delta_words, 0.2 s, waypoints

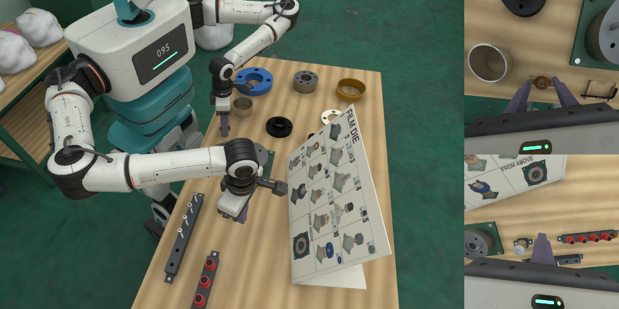R 6 696 331, 0 100 0, -49 0 -87, 0. L -47 800 757, 0 100 0, 0 0 -100, 61. Base. Camera 824, -2 79 61, 100 3 0

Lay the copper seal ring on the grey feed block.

R right 0 tipaway 0 open 1 L up 6 close 25 B500500500
